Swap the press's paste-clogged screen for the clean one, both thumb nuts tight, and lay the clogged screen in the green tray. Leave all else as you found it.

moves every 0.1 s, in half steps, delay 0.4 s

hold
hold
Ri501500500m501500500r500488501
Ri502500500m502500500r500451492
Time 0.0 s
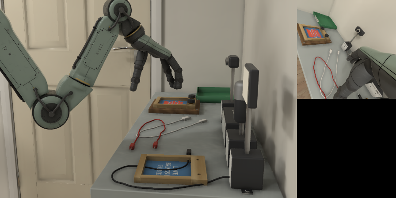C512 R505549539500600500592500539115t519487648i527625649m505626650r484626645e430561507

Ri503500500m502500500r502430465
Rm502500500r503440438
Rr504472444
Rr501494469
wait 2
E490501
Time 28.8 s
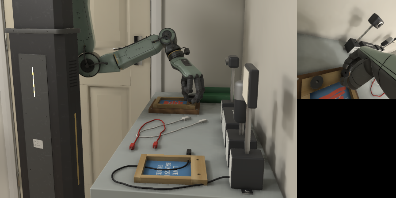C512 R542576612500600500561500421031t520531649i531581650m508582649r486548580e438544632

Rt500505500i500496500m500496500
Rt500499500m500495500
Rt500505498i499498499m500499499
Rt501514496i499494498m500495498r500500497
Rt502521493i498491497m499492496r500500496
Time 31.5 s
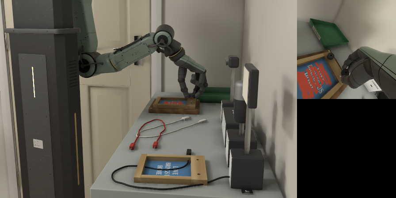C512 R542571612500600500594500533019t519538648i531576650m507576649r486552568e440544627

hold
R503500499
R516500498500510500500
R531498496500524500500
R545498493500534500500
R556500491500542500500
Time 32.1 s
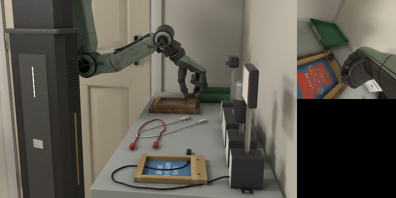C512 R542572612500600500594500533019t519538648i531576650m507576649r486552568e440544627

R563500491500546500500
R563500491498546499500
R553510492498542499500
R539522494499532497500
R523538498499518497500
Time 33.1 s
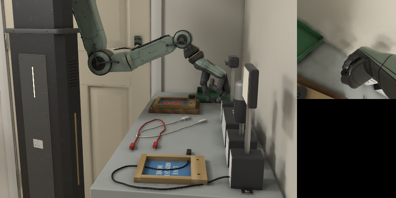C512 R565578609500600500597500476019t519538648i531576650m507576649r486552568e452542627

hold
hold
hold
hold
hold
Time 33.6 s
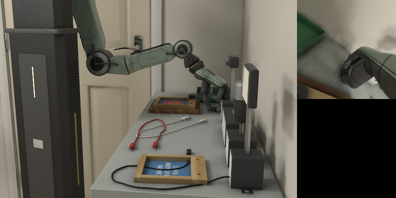C512 R565585609500600500597500476019t519538648i531576650m507576649r486552568e451542627

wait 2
R500500500t502510497i499494498m500494498
R500502500t500501500i500499500m500499500
Rt500499500i500501500m500501500
hold
Rt500500499i500501500m500501500
Ri500501500m500501500
Rt500495500i500505500m500505500r500500501
Rt500490501i499510500m500510500r500498505
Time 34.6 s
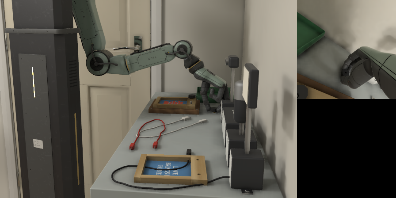C512 R565585609500600500597500476023t519535649i531577650m507577650r486552568e451542627

R500496500t501488501i499512500m501512500r500497508
R500490500i500508500m501508500r500497508
R500476500i500503500r500499506
R500462500r500500504
R498450503
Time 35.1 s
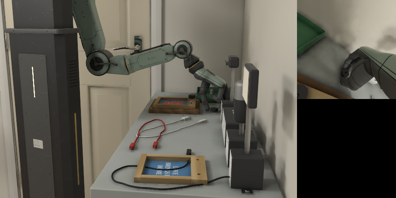C512 R565585609500600500597500476041t519527649i531587650m507587650r486550572e451542627

R492446509499502502500
R480458527499514502500
R465476547500528500500
R451492564502536501500
R446498572502540501500r500500501
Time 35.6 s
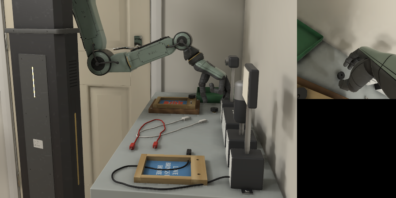C512 R564574610500600500597500475048t519522649i531590650m508590650r486549579e452542627

R447502571500538500500
R454504563499534502500
R464504548501526503500
R477502532501518503500
R489502517
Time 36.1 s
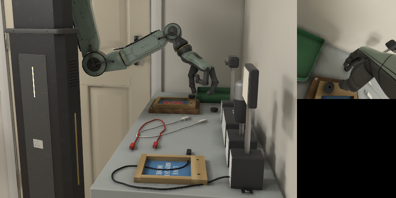C512 R552570627501600500584499445049t519522649i531590650m508590650r486549580e443543633

hold
hold
R500500500500500500500
hold
R499502502t500502500i500498500m500498500
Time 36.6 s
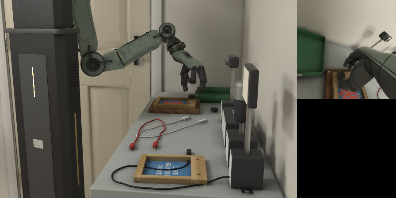C512 R546571634500600500575500434049t519522649i531590650m508590650r486549580e441544634

R497514501t500506500i500494500m500495500
R496526502
R499526502t500505500i500494500m500495500
R494520498t500504500m500495500
R470512483t501512498i499494499m500494499r500500498
R452504478t500501500i500499500m500499500r501500500
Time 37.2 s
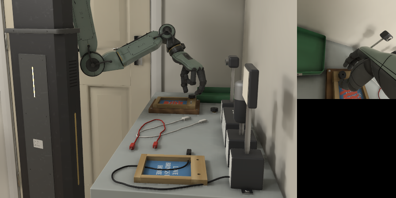C512 R546574635500600500575500434040t520527649i531585650m508586650r486549580e440544634

R483502515t500499500m500500501
R529502559i500496499m500501500r500500501
R561500563i500492498
R569500540i500488498
R540500493i500497499m501492498
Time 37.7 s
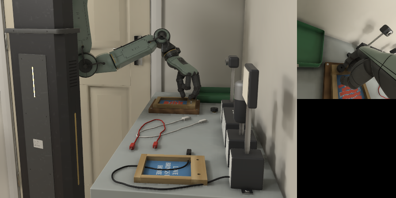C512 R540577633500600500574499433033t520532648i530588651m508582650r487549580e434544633

R501498446i500500501m500498500
R458498425
R434496433i500502500
R436500470t492507499i500501500
R459500519t497505499
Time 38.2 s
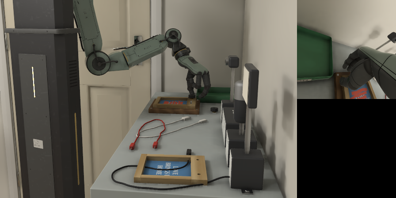C512 R551577636499600499575500434030t520531649i531580649m508581649r486549580e445543635

R504500557t499502500
R542500575
R566500567i501494499
R568502539t500499500i500489498
R539502492i500497499m501492498
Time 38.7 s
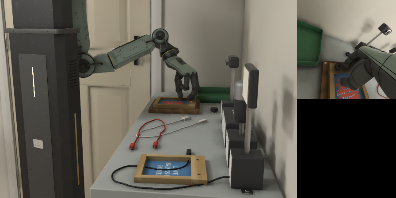C512 R540577633500600499574499433033t519531648i530587651m508581650r486549580e434544633

R501498446i499500500m500498500
R460498426i500501500
R434498433m500501500
R436500470t493508499i500501500
R459500519
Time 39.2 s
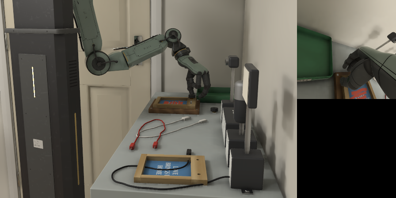C512 R551577636499600499575500434030t519531649i531580649m508580650r486549580e445543635

R504500557t500502500
R542500575
R566500567t500499500
R568502539i500489499
R537502491i500497500m500492499
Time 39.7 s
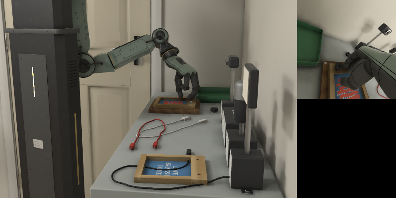C512 R540576633500600499574499433033t519532649i529587650m508581650r486549580e434544633

R500498445m500498500
R461498425i500501500
R435498434m500501500
R436500470t493508499
R459500519t498505499
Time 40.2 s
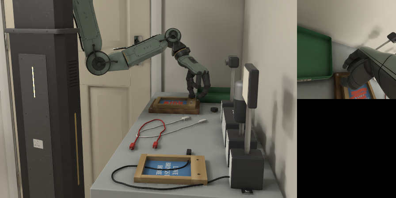C512 R551577636499600499575500434031t519531649i530580650m508580650r486549580e444543635

R502500559t500502500
R542500575
R566500567
R568502539i500489498
R537502491i500497500m500492498
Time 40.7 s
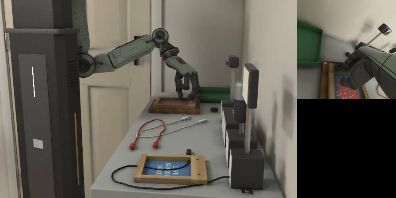C512 R540576633500600499574499433034t519531649i530587651m508581650r486549580e434544633

R500498445i501500500m500498499
R461498425i500501501
R438498431i500501500m500501500
R453500455t492508498
R485500486t497505499
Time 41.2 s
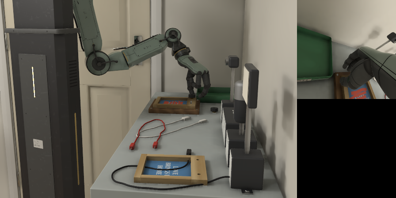C512 R551577636499600499575500434030t520531649i531580650m508581649r486549580e444543635

Rt499501500
Rt500499500
hold
hold
R481500514
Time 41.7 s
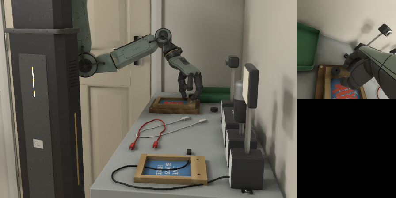C512 R542576626500600500575500434030t519532649i531581650m508581649r486549580e435544632

R473500535
R502500559
R540500574
R565500566
R568502539i500489498
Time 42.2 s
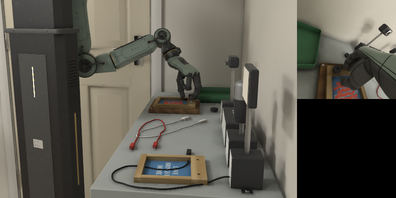C512 R539576630500600500575500434031t519531649i531581650m508581649r486549580e432545632

R540502490i500497499m501492498
R501498443i500499500m500498500
R459498423i500501500
R434498433
R436500470t492508499i500501500
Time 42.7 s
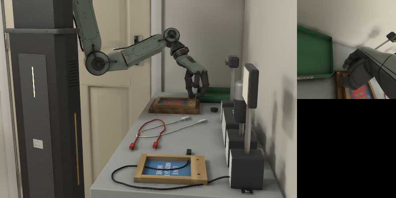C512 R552577640499600499575500434031t519531649i531580649m508582650r486549580e446543636

R459500519
R502502556t500502500
R542502575t501500500
R566500567
R568502539i500490499
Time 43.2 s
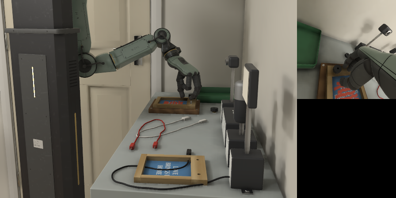C512 R539576630500600500575500434031t519531649i531581650m508581650r486549580e432545632

R539502492i500497500m501492498
R500498445i500499500m500498499
R459498423i500501500
R434498433m500501500
R436500470t492508498
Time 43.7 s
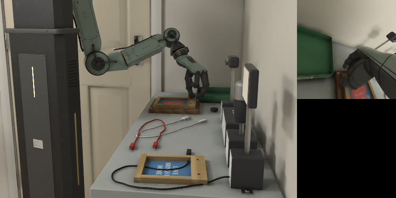C512 R552577640499600499575500434030t519531649i531580650m508581650r486549580e446543636

R460500517t497505499
R504502557t499501500
R541502577
R566500567t501499500
R568502539i499490499
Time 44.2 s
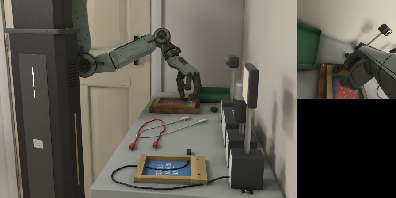C512 R539576630500600500575500434031t519531648i531581650m508581649r486549580e432545632

R537500491i500497500m500492499
R500498445i500499500m500498500
R461498425i500501500
R435498434m500501500
R436500470t492508499
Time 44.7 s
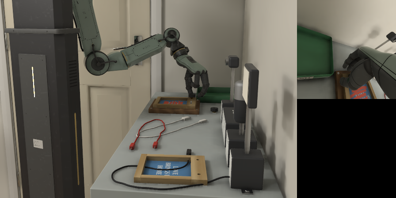C512 R552576640499600499575500434031t520531648i531580650m508581650r486549580e446543636

R459500519
R502502559
R542502575
R564502563t501500500i500493499
R562502537i499490498
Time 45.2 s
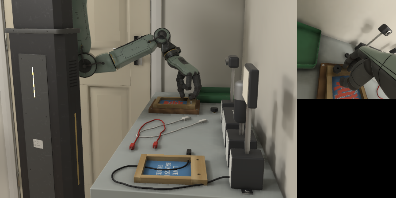C512 R539576630500600500575500434031t519531648i531581650m508581650r486549580e432545632

R514502493i500498499m500493498
R467498455m500498499
R465498458i500501501
hold
hold
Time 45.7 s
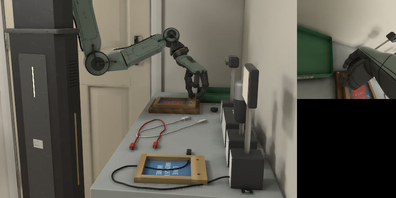C512 R550576640499600499575500434030t520532648i530580649m508581650r486549580e444543636

R503502502m500501501
Rt500501501i500497500m500500501
Rt500504500i500494499m500496500
Rt500505500i500494500m500495500
Rt500506500i500499500m500495500
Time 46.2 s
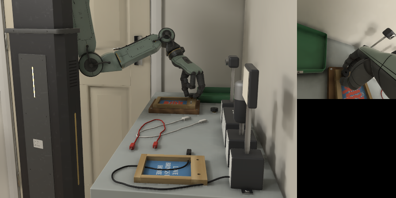C512 R546576635500600500575500434030t520531648i530581650m508581649r486549580e439544634

Rt499500500m500495500
Rt500504499i500496499m500498499
Rt501513496i499491498m500495497r500500497
Rt502517495i499490497m500493497r500500496
R499500502500498500500
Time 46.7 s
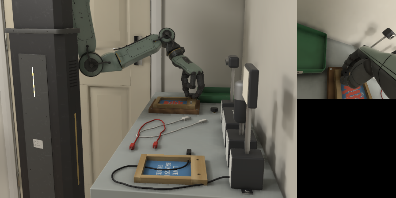C512 R545576634500600500575500434024t519534649i531578650m508577650r486549580e439544634

R500498500500484500500t502516495i499490497m500493497r500500497
R502496501500468500500m499492497r500500497
R502496501500454500500t502517495r500500497
R500494500501442498500t501519495i498489497m500492497r500501497
R500494500501438498500t500521494i497488497m500492497r500501497
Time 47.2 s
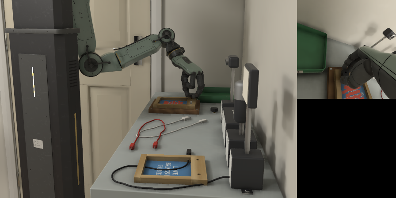C512 R545576634500600500578500438021t520536648i531577650m508576650r486549576e438544634

R502492501501440498500t497521493i497487496r500501497
R500496500500440500500m500491497r500501497
R500498500500440500500i498488496r500501497
R500496500500440500500t500521493
R500492500502444501500
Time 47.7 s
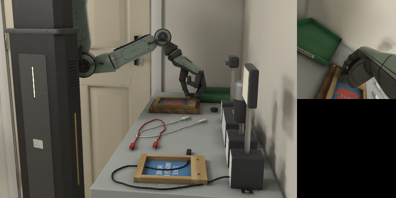C512 R545575635500600500599500485019t522537648i531575650m507575649r486550571e433544632

R500490500502450501500
R500488500500460500500
R500488500500472500500
R498492499
R498496499501496503500
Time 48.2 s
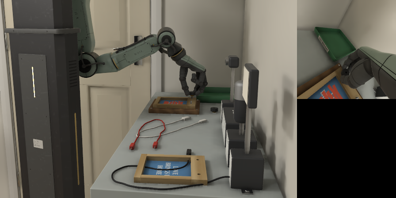C512 R546573635500600500592500539019t520537648i531575650m507575650r486551568e439544630

hold
hold
R521502497500512500500
R547502494500524500500
R568500491500532500500
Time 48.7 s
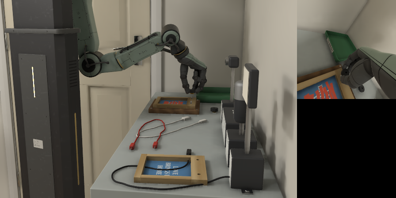C512 R545571635500600500586500551019t520537648i531575650m507575650r486551568e443543629

R580500487498538499500
R574510488498536499500
R558522492499530497500
R534538496499518497500
R514550497
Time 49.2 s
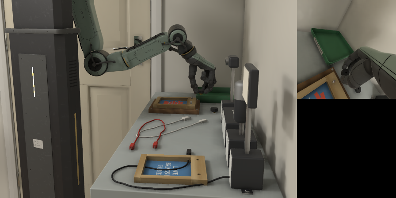C512 R559572632499600500595501530019t520537648i531575650m507575650r486551568e451542629

R503550499
R500538500
R499520502
hold
hold
